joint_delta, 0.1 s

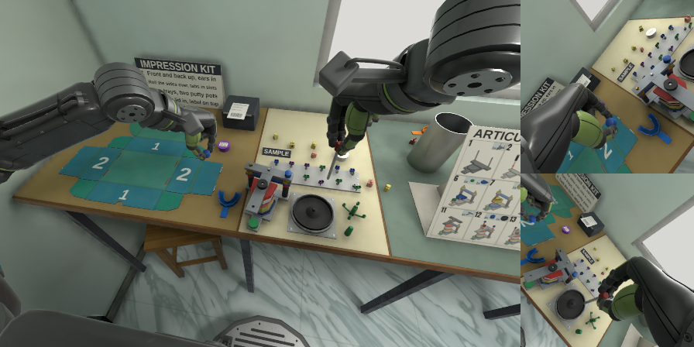R joints 138 37 -114 125 91 -60 69, 403 -67 293, -1 -1 -100, 94 34 -1, 5, tips 16 35 124, 23 55 126, 6 56 125, -10 43 56, -22 42 51. L joints 70 62 -60 125 66 -76 40, 447 205 183, 0 0 -100, -93 36 0, 4, tips 16 -33 124, 16 -60 126, 7 -45 63, -10 -43 56, -22 -42 50. Torso joints 445. Base. Camera 97 17 559, 63 11 -77, 17 -98 0

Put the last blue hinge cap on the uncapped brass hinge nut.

R500502500500500500499495t501508498i499495499m500497499r500500500l501499500 L501498499500499498501496t501488496i502512496m500500500r500500500l501501500 B496532500
